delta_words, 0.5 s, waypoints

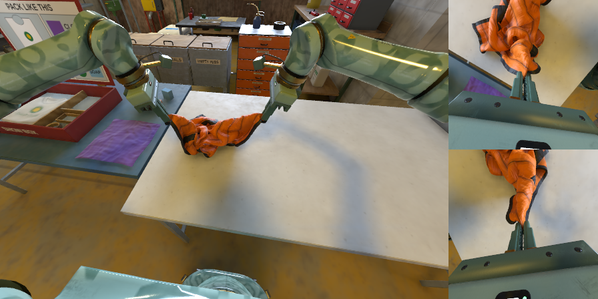R 132 296 391, -23 96 13, 14 -10 98, 4. L -182 290 375, 25 96 11, 19 7 -98, 4. Base. Head 8 50. Camera 466, 0 77 64, 100 0 0

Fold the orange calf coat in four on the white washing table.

R right 38 up 40 near 20 tipaway 2 tipleft 1 close 4 L right 18 up 39 away 13 tipaway 3 cw 10 tipright 1 close 4 B500500500
